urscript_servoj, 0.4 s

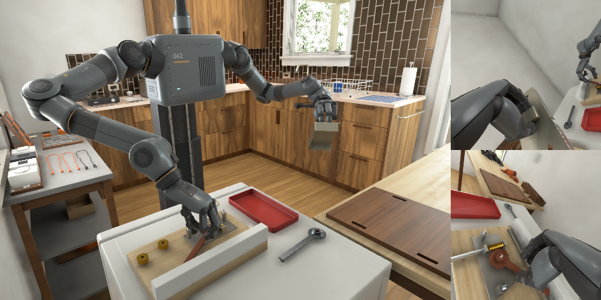R joints 24 72 -53 111 53 -33 17, 543 -246 79, 2 2 -100, 83 56 2, 23, tips 17 27 124, 25 66 124, 6 67 125, -13 41 67. L joints -17 48 10 125 103 -38 -50, 510 251 235, 48 -48 -73, -53 51 -68, 24, tips 17 -24 123, 25 -65 124, 6 -65 125, -14 -43 57. Torso joints 781. Camera 1046 -506 482, -78 53 -33, 57 82 -4
servoj([0.4240, 1.2515, -0.9190, 1.9424, 0.9241, -0.5769, 0.2987]) # right
rq_move(193) # right
set_thumb([0.017, 0.027, 0.124]) # right
set_index([0.025, 0.066, 0.124]) # right
set_middle([0.006, 0.067, 0.125]) # right
set_ring([-0.013, 0.041, 0.067]) # right
servoj([-0.2896, 0.8413, 0.1735, 2.1798, 1.8020, -0.6585, -0.8766]) # left
rq_move(191) # left
set_thumb([0.017, -0.024, 0.123]) # left
set_index([0.025, -0.065, 0.124]) # left
set_middle([0.006, -0.065, 0.125]) # left
set_ring([-0.014, -0.043, 0.057]) # left
set_torso([0.781])

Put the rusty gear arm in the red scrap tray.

servoj([0.4192, 1.2453, -0.9282, 1.9284, 0.9277, -0.5611, 0.2789]) # right
rq_move(192) # right
set_index([0.025, 0.067, 0.124]) # right
set_middle([0.006, 0.067, 0.124]) # right
set_ring([-0.013, 0.040, 0.066]) # right
servoj([-0.2910, 0.8427, 0.1727, 2.1835, 1.7992, -0.6568, -0.8731]) # left
rq_move(230) # left
set_thumb([0.020, -0.049, 0.116]) # left
set_index([0.024, -0.053, 0.120]) # left
set_middle([0.006, -0.053, 0.120]) # left
set_ring([-0.013, -0.043, 0.057]) # left
